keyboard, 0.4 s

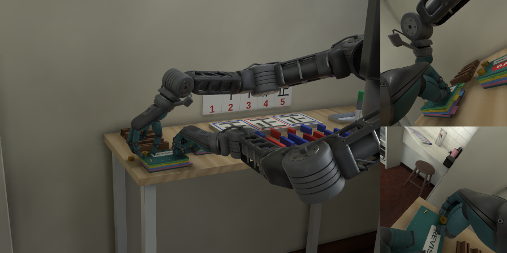R -121 499 1321, -1 100 0, -91 -1 -40, 27, tips 15 26 124, 24 68 125, 6 68 125, -10 40 66. L -24 504 1332, -58 74 34, 63 67 -38, 0, tips 16 -48 122, 25 -50 126, 7 -51 126, -10 -41 62. Base. Camera 541, 0 30 95, 100 -2 0

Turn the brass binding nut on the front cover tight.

R> a1 f1 w1 i1 q36 j1 x1
